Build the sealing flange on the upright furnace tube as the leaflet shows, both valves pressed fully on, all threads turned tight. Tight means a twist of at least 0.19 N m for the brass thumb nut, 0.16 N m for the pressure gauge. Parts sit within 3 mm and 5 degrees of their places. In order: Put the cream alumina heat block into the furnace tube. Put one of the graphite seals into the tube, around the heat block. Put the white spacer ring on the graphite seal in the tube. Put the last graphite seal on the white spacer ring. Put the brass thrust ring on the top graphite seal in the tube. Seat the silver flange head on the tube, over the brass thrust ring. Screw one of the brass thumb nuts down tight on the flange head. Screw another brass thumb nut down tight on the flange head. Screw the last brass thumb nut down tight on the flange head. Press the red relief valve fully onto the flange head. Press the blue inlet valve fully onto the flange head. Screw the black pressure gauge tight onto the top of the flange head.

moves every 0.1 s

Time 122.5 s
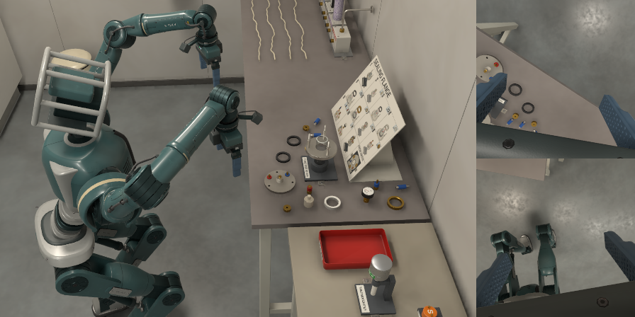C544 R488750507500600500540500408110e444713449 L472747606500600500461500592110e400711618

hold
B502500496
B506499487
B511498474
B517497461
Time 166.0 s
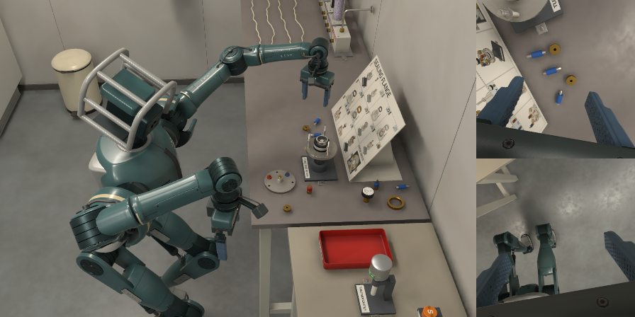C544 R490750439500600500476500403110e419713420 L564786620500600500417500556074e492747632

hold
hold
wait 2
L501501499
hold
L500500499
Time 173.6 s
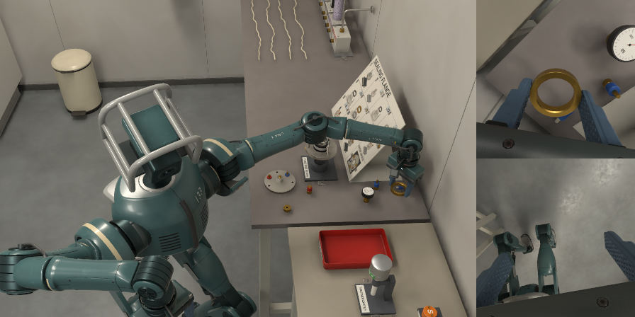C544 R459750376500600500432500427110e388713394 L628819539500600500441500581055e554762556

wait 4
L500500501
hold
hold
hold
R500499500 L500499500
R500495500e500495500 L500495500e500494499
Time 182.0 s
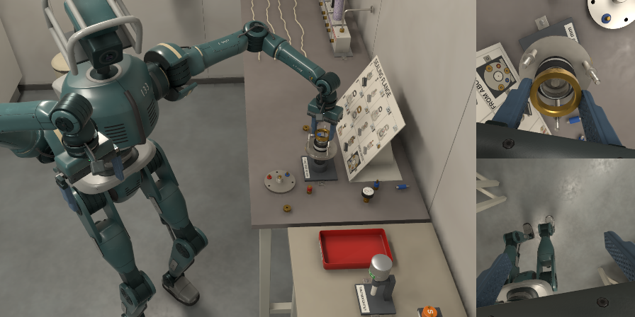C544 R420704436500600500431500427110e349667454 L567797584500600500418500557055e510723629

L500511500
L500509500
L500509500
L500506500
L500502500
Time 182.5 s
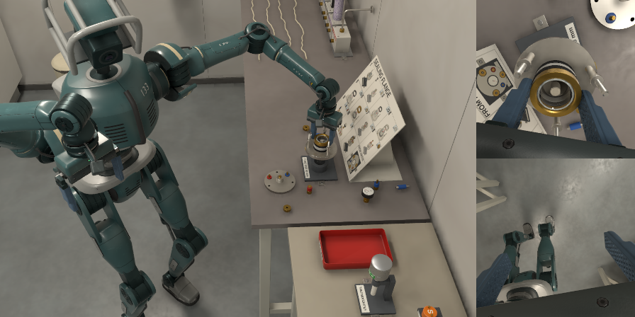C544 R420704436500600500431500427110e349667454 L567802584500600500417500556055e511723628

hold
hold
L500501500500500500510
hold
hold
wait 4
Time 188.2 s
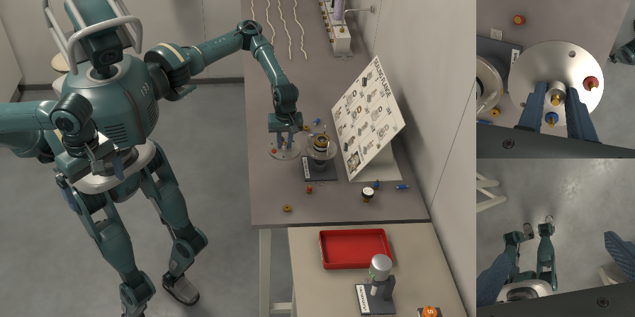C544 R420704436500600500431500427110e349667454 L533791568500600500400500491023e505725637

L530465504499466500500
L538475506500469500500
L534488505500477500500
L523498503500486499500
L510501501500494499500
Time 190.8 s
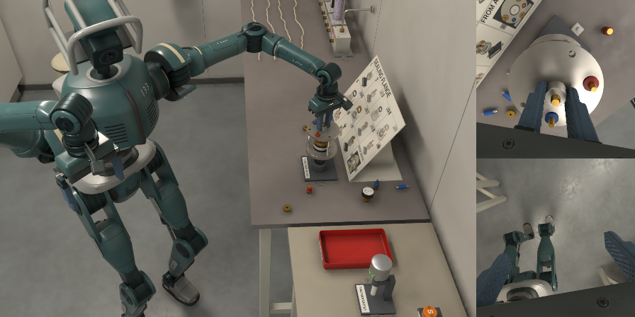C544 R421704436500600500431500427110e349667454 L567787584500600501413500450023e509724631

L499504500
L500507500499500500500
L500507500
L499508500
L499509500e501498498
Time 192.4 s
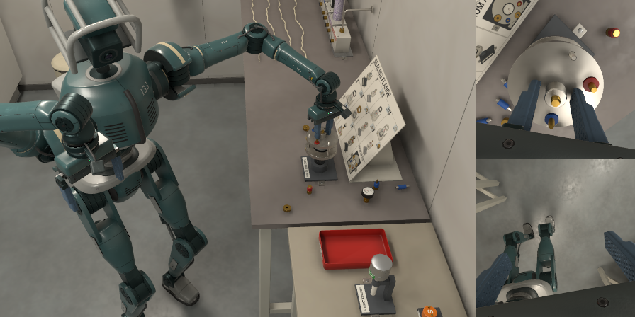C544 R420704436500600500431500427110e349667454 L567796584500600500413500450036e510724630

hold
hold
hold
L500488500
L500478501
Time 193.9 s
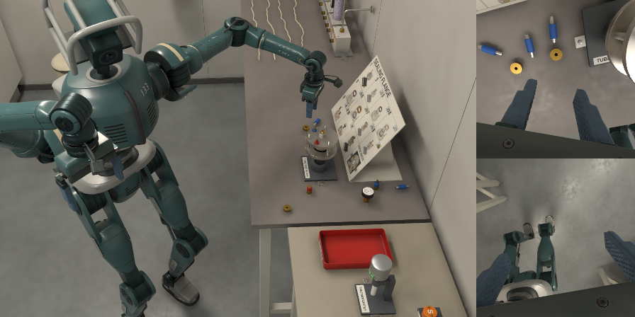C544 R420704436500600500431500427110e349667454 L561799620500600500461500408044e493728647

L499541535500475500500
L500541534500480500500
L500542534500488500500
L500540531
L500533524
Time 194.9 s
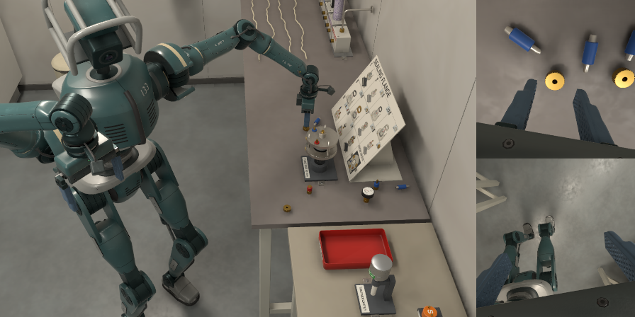C544 R420704436500600500431500427110e349667454 L561826640500600500485500401044e499728642

L500500500500500500500
hold
hold
L500510500
L500519501
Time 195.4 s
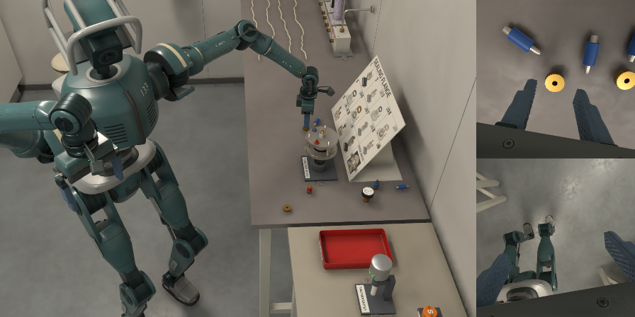C544 R420704436500600500431500427110e349667454 L561829640500600500485500401044e500728641

L500523501
L500521501
L500513500e505507492
L500505500
hold
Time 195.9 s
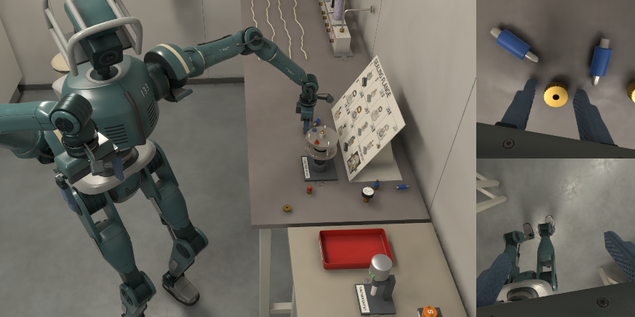C544 R420704436500600500431500427110e349668454 L561836640500600500485500401044e505731636

L500499500500500500460
L500500500500500500460
L500500500500500500460
hold
hold
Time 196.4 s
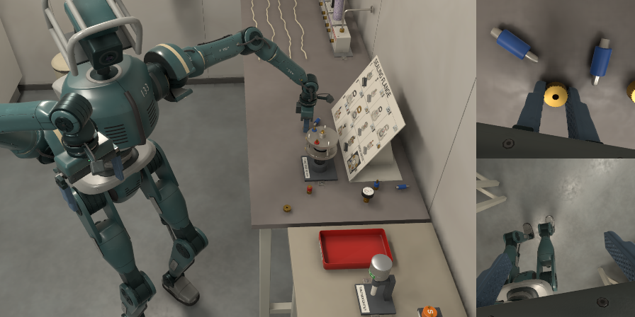C544 R420704436500600500431500427110e349668454 L561836640500600500485500401025e505731636

hold
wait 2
L500490499500499500500
L500480496500496500500
L501469488500488500500
L503461481500481500500e485491516
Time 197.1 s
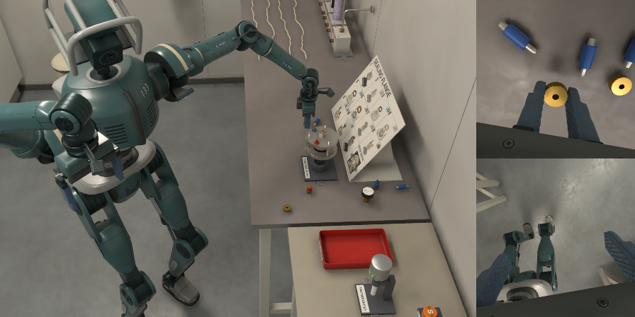C544 R420704436500600500431500427110e349668454 L561826637500600500496500400025e500728641

L504455474500474500500e487492514
L504453471500468500500e490494510
Re500500500 L505453470500465500500e493496506
L505454470500463501500
L504456471500462501500
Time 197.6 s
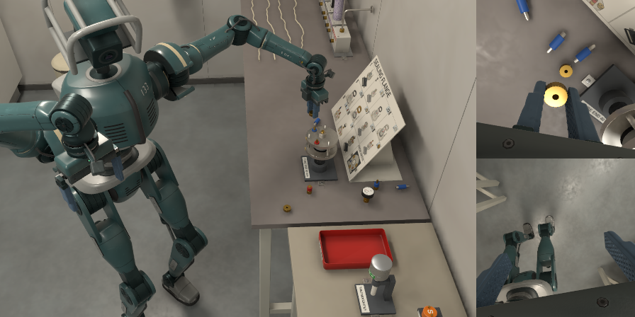C544 R420704436500600500431500427110e349667454 L563802622500600501553500415025e495725646

L505457470499462500500
L505459471499463500500
L505460470500463501500
L505466465500463501500
L506472459500463500500
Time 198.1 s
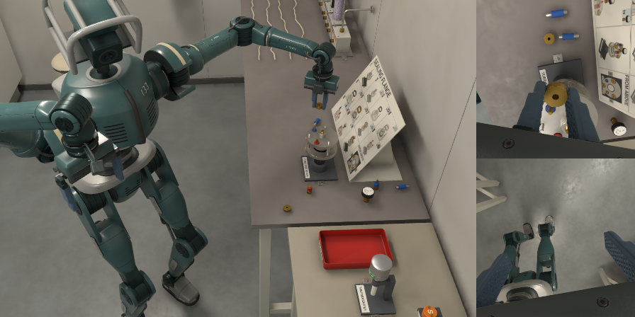C544 R420704436500600500431500427110e349667454 L566782605500600500594500466025e499724642

L507483452500463500500
L508494447500464500500
L508504446499467500500
L508509447499470500500
L506513458500477500500
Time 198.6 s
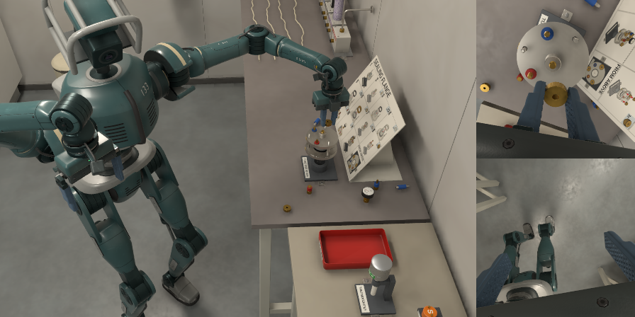C544 R420704436500600500431500427110e349667454 L570780580500600500598500521025e511724628

L504513472500485500500
L502509486499492500500
hold
hold
hold
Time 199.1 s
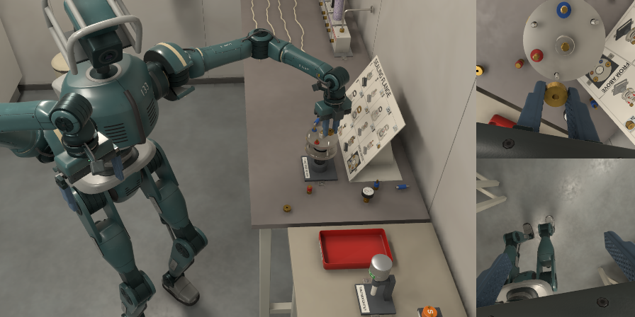C544 R420704436500600500431500427110e349667454 L571784573500600500594501534025e514725622

L501509500
L501519501501500499500
L501519501
L500514501
L500510500
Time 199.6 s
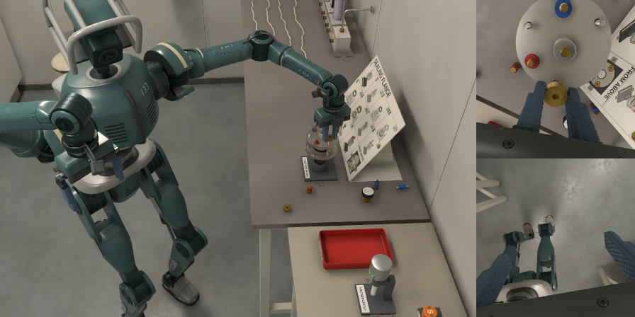C544 R420704436500600500431500427110e349667454 L571792573500600501594500534025e514727622

L500509500
L500509500
L500509500
L500506500
hold
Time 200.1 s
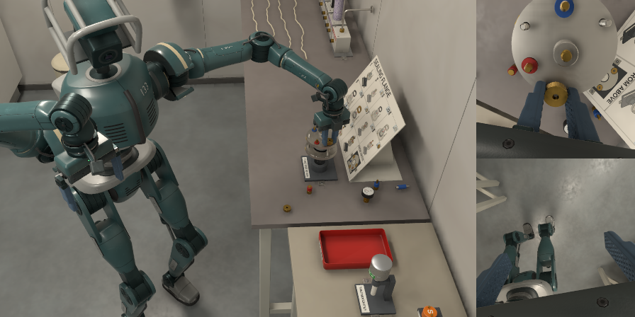C544 R420704436500600500431500427110e349667454 L571795573500600500594500534025e515728621

hold
hold
L500502500500522500500
L500502500500544500500
L500502500500554500500
L500502500500555500500e500497501
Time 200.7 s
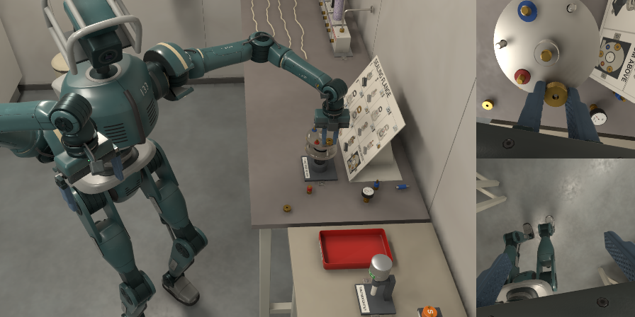C544 R420704436500600500431500427110e349667454 L571795573500600500599500485025e515728622

L500502500500556500500
L500502500500557500500
L500502500500556500500
L500502500500555499500
L500502500500556499500
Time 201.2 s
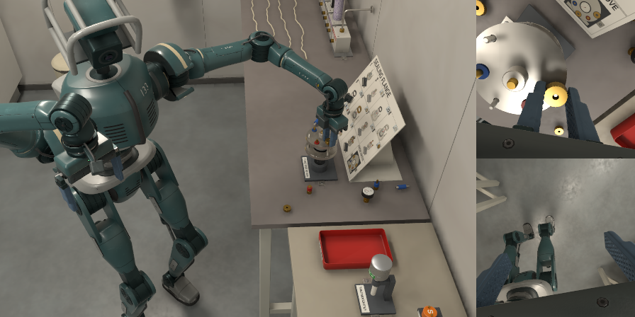C544 R420704436500600500431500427110e349667454 L571795573500600500541500409025e515728622

L500502500500557500500
L500502500500556500500
L500501500500556500500
L500501500500556500500e501498499
L500501500500557499500
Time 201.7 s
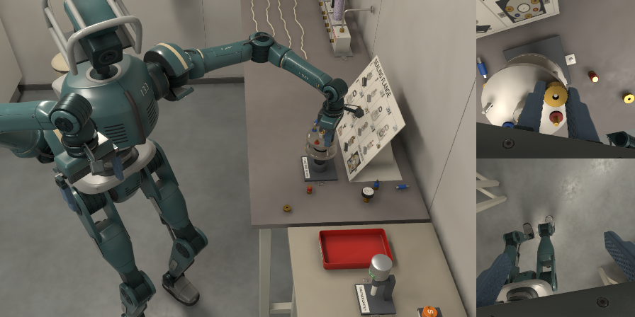C544 R420704436500600500431500427110e349667454 L571795573500600499445499417025e515728621

L500501500500555499500
L500501500501555500500
L500501500501556500500
L500501500500556499500
L500501500500555499500
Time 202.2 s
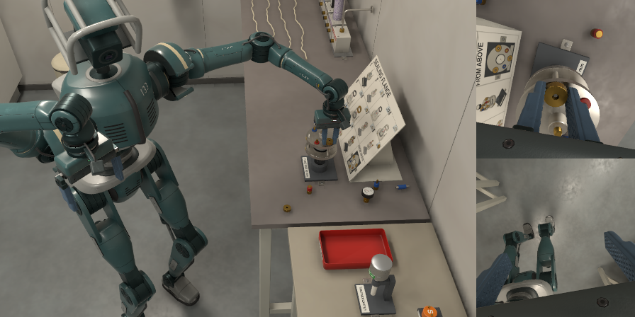C544 R420704436500600500431500427110e349667454 L571795573499600500400499502025e515728621

L500501500500555499500
L500501500500556500500e501498499
L500501500500556500500
L500501500500556499500
L500501500500555499500
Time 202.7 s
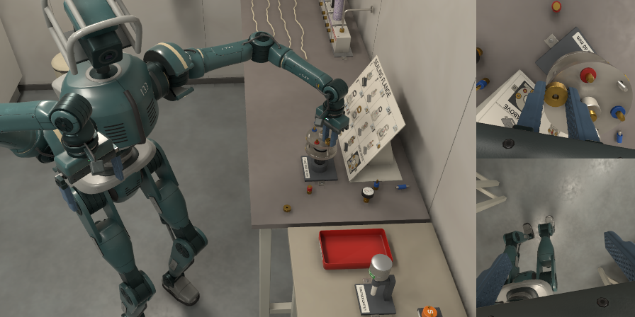C544 R420704436500600500431500427110e349667454 L571795573500600500448500585025e515728621

L500501500500555500500
L500501500500555500500
L500501500500556500500
L500501500500553500500
L500501500500534499500e500498501
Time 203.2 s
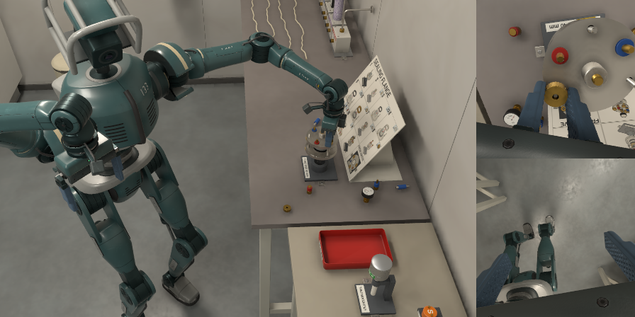C544 R420704436500600500431500427110e349667454 L571795573500600500542500591025e515729621

hold
hold
hold
L500501500500500500510
L500501500501500500508
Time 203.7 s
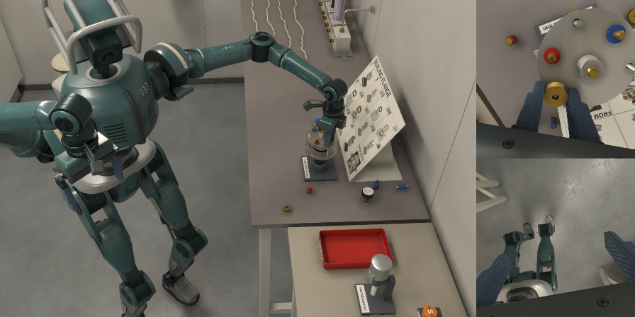C544 R420704436500600500431500427110e349667454 L571796573500600500552500585031e515728621

hold
hold
L500499500499487500500
L500500500499465500500
L500500500500449500500
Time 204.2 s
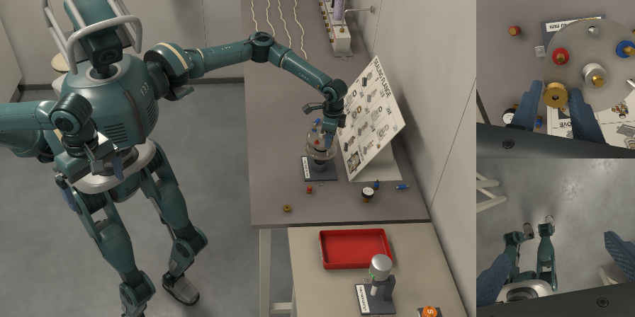C544 R420704436500600500431500427110e349667454 L571796573500600500523500597033e515728621

L500500500500443500500
L500500500500443500500
L500500500500442500500e501497500
L500500500500442500500
L500500499499442500500
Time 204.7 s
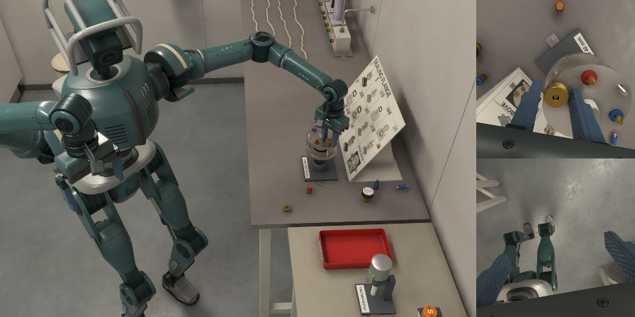C544 R420704436500600500431500428110e349668454 L571796573500600500428500569033e515728621

L500500500499442500500
L500500500500443500500
L500500500500443500500
L500500500500442500500
L500500500500442500500
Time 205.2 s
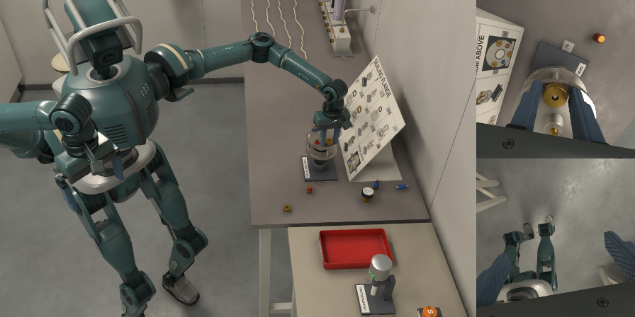C544 R420704436500600500431500427110e349667454 L571796573500600500404500472033e515728621

L500500500500443500500e500497500
L500500500499443500500
L500500500499443500500
L500501500500442500500
L500500500500442500500
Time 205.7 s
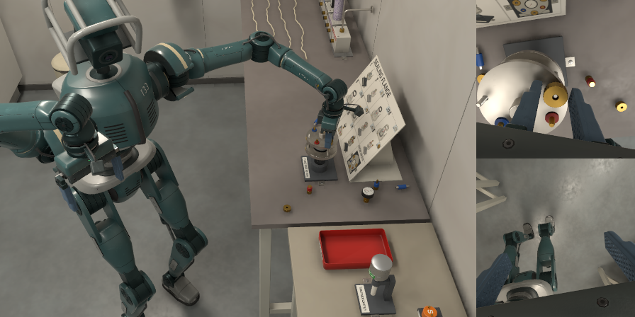C544 R420704436500600500431500427110e349667454 L571796573500600500476500403033e515728622

L500500500500443500500
L500500500500443500500
L500500500500442500500
L500500500499442500500e502498499
L500500500499443500500
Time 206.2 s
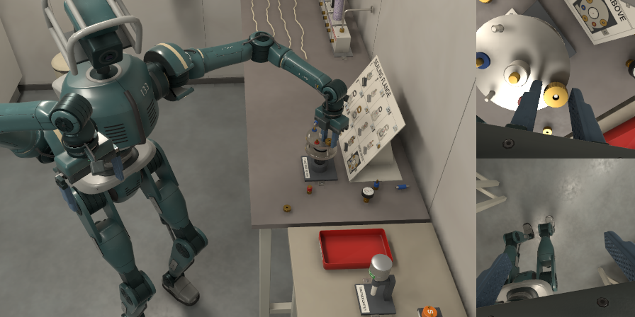C544 R420704436500600500431500427110e349667454 L571796573501600500571499429033e515728622

L501499500500442500500
L500500500500442501500
L500500500500441500500
L500500500500443500500
L500500500500443500500
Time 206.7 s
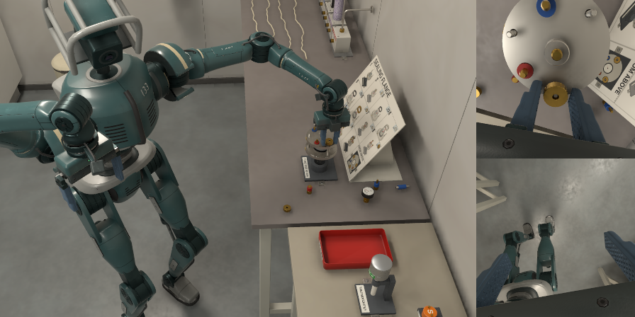C544 R420704436500600500431500427110e349667454 L571796573500600500597499526033e515728621

L500500500499455500500e500496501
L500500500500477500500
hold
hold
L500501500500500500467
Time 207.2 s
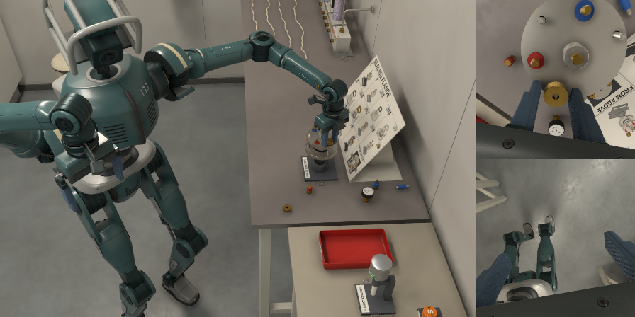C544 R420704436500600500431500427110e349667454 L571796573500600501584499554032e515727621

hold
L500500500
hold
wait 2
L500500500500523500500
L500500500500547500500
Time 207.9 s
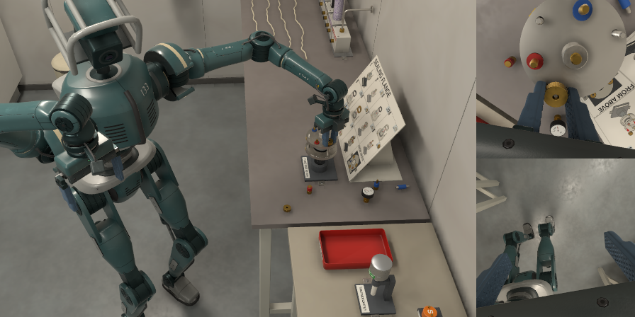C544 R420704436500600500431500427110e349667454 L571796573500600501585499552025e515727621

L500500500500557500500
L500500500500558500500
L500500500500557500500
L500500500500558500500
L500500500500558500500
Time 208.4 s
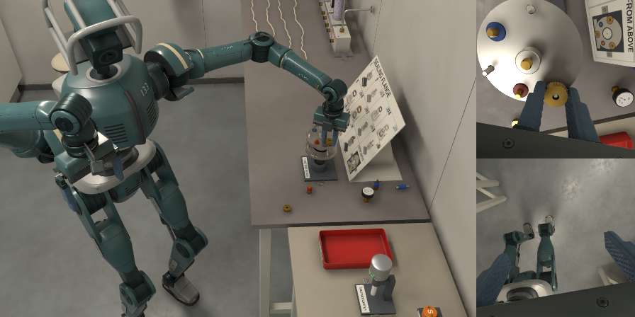C544 R420704436500600500431500427110e349667454 L571796573500600500584500445025e515728622

L500500500500558500500
L500500500500557500500
L500500500500557500500e500498500
L500500500500558499500
L500499500500558499500
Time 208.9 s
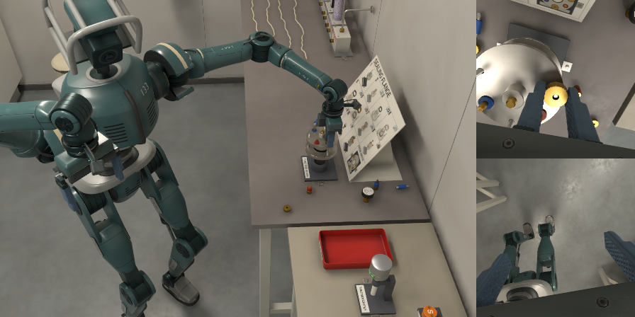C544 R420704436500600500431500427110e349667454 L571796573500600499495499400025e514728622

L500499500500558500500
L500499500501558500500
L500499499500558499500
L500499499500558500500e501497499
L500499499500558500500
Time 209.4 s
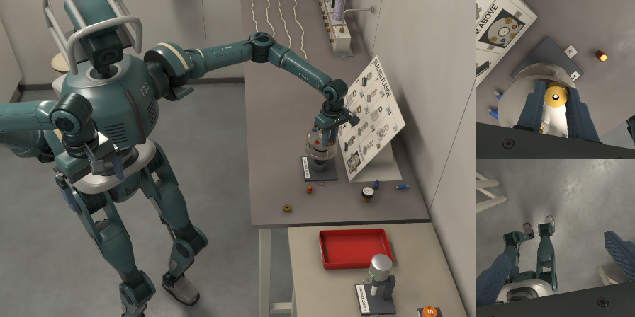C544 R420704436500600500431500427110e349667454 L571796573499600500411499454024e515728621

L500499499500557499500
L500499499500557499500
L500499499500558500500
L500499499500558500500
L500499499500558499500
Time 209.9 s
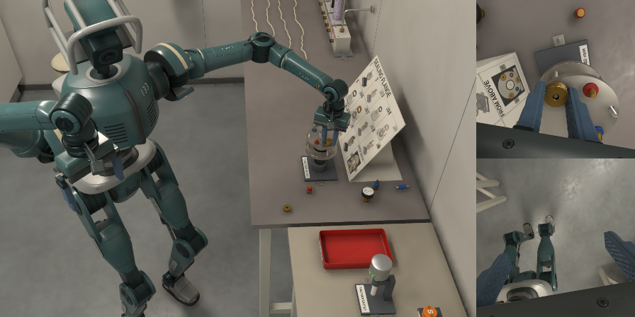C544 R420704436500600500431500427110e349667454 L571796573499600500415499553024e515728621

L500499499500558499500
L500499499500557500500
L499499499500557500500e501496500
L499499500500559500500
L499499500500558500500
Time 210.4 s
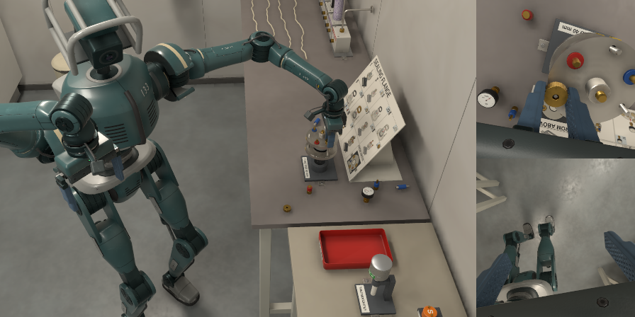C544 R420704436500600500431500427110e349667454 L571796573500600500504500600024e515728621

L499499500500554500500
L500499500500535500500
L500499500500514500500
hold
hold
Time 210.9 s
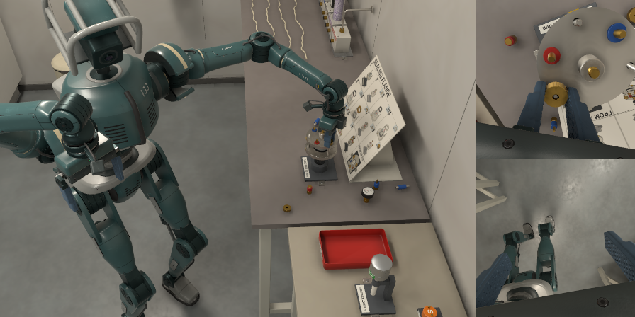C544 R420704436500600500431500427110e349667454 L571796573500600500553500585024e515728621

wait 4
L500498500
hold
hold
L500498500500500500510
L500498500500500500509
hold
hold
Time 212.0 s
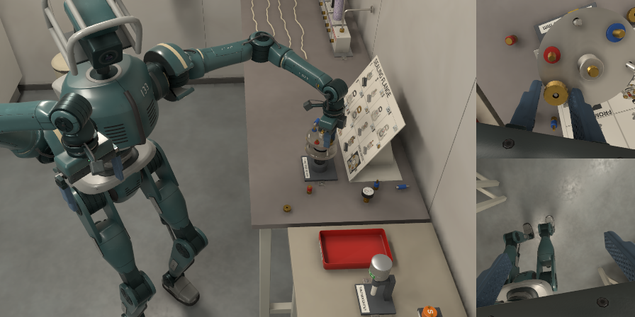C544 R420704436500600500431500427110e349667454 L571795573500600500553500585033e515728621

L500501501500487500500
L500501501500465500500
L500500500500449500500
L500500499500444500500
L499500500500442500500
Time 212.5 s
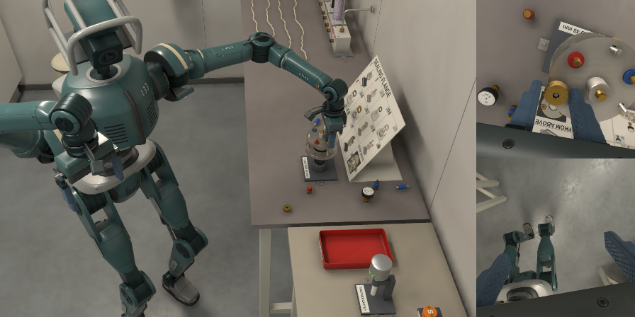C544 R420704436500600500431500427110e349667454 L571795573500600500482500598033e515728621

L499500500500443501500
L500500500499442500500e501496500
L500500500499443500500
L500500500500443500500
L500500500500442500500
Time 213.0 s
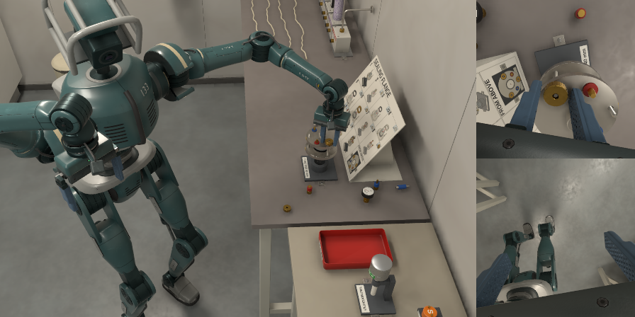C544 R420704436500600500431500427110e349667454 L571795573500600500406500534033e515728621

L500500500500443500500
L500500500500442500500
L500500500500443500500
L500500500500443500500
L500500500500443500500
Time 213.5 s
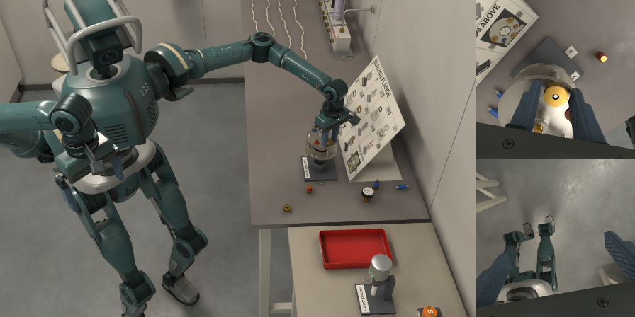C544 R420704436500600500431500427110e349667454 L571795573500600500423500436033e515728621

L500500500499443500500
L500500500499442500500e500498501
L500500500500442500500
L500500500500443500500
L500500500500443500500
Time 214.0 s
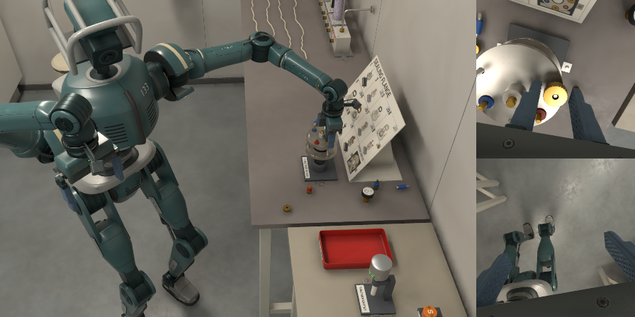C544 R420704436500600500431500427110e349667454 L571795573500600500517500401033e515728622

L500500500500443500500
L500500500500443500500
L500500500500442500500e500498500
L500500500500442500500
L500500500499442500500
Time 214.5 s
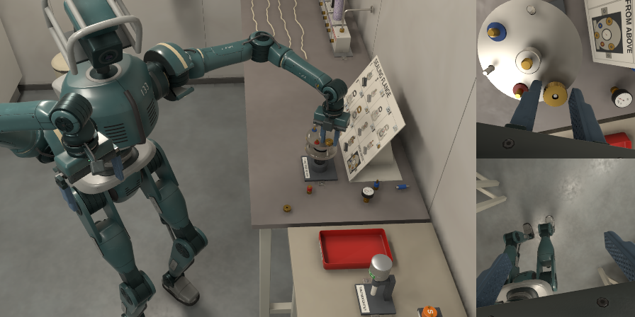C544 R420704436500600500431500427110e349667454 L571795573501600500589500455033e515728621

L500500500499442500500
L500500500500443500500
L500500500500443501500
L500500500500455500500e501498499
L500500500500477500500
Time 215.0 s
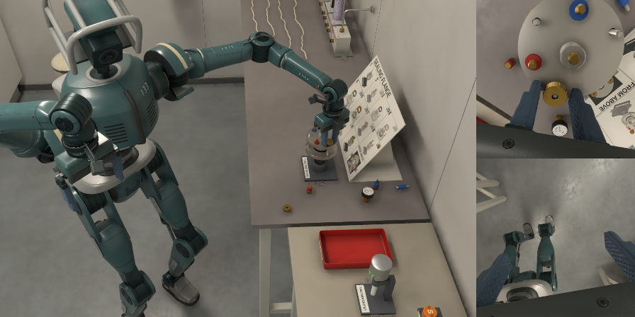C544 R420704436500600500431500427110e349667454 L571795573500600501585499553033e515728621

hold
hold
L500500500500501500467
hold
hold
